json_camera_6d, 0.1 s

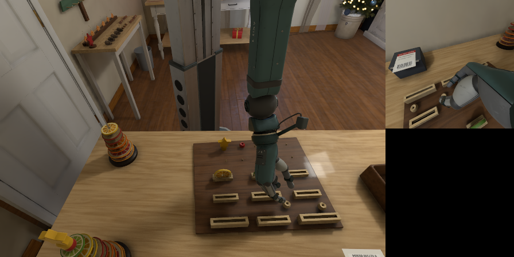R 242 163 503, 65 70 29, -63 71 -30, 17, tips 15 25 124, 15 69 126, 7 43 74. Base. Camera 564, -7 -70 -71
{"arm": {"position": [0.242, 0.163, 0.503], "rotation": [0.420, -0.012, -0.907, -0.632, 0.714, -0.302], "gripper": 0.017, "thumb": [0.015, 0.025, 0.124], "index": [0.015, 0.069, 0.126], "middle": [0.007, 0.043, 0.074]}, "base": [0.000, 0.000, 0.000]}

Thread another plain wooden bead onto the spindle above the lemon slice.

{"arm": {"position": [0.235, 0.168, 0.513], "rotation": [0.547, -0.133, -0.827, -0.581, 0.651, -0.489], "gripper": 0.017, "thumb": [0.015, 0.025, 0.124], "index": [0.015, 0.069, 0.125], "middle": [0.007, 0.044, 0.074]}, "base": [0.000, 0.000, 0.000]}
